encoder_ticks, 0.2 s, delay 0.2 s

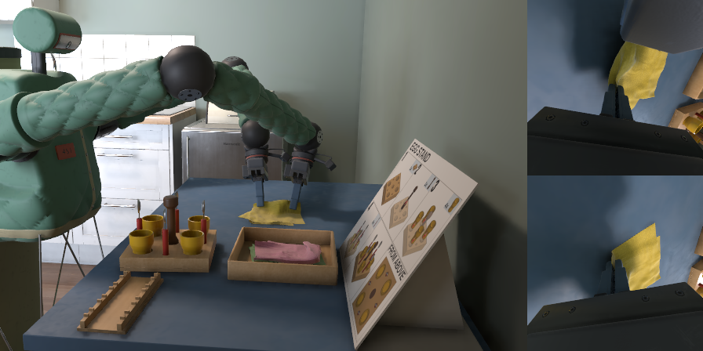R joints 110 3 -120 81 -67 91 65, 783 96 23, -11 -40 -91, 8 -92 39, 3. L joints 115 44 -122 121 95 -45 80, 688 89 25, 18 -38 -91, 8 -91 40, 3. Torso joints 462. Base. Camera 993 -1277 419, -21 95 -22, 98 22 2
3301,2086,687,2973,1283,3082,2785,3,3360,2549,664,3427,3128,1538,2953,3,462,0,0,2048

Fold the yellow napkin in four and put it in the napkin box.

3301,2089,688,2976,1281,3080,2783,5,3360,2544,664,3427,3124,1537,2963,0,462,0,0,2048
